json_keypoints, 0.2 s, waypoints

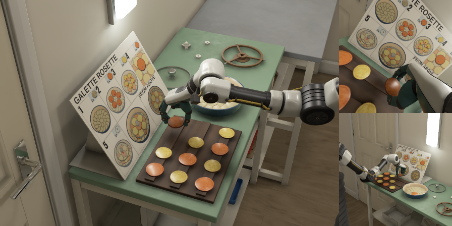R 588 -432 75, -1 0 -100, 91 -40 0, 47, tips 15 16 125, 24 78 125, 6 77 125, -10 42 57, -21 41 52. Base. Camera 694 721 1033, -6 -78 -63, -100 7 0
{"arm": {"points": [588.6, -431.6, 194.9, 557.5, -418.4, 75.0, 618.5, -445.3, 74.7], "thumb": [14.9, 15.7, 124.5], "index": [24.1, 77.7, 125.5], "middle": [6.3, 77.1, 125.2], "ring": [-10.3, 41.6, 56.5], "little": [-21.5, 40.7, 51.8]}, "base": [0.0, 0.0, 0.000]}

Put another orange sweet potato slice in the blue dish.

{"arm": {"points": [536.8, -504.9, 199.4, 511.5, -496.9, 79.5, 560.8, -513.6, 79.3], "thumb": [15.3, 27.5, 123.2], "index": [23.2, 72.1, 124.7], "middle": [6.1, 71.9, 123.5], "ring": [-10.5, 41.8, 56.1], "little": [-21.4, 41.6, 50.9]}, "base": [-0.5, 0.3, 0.001]}
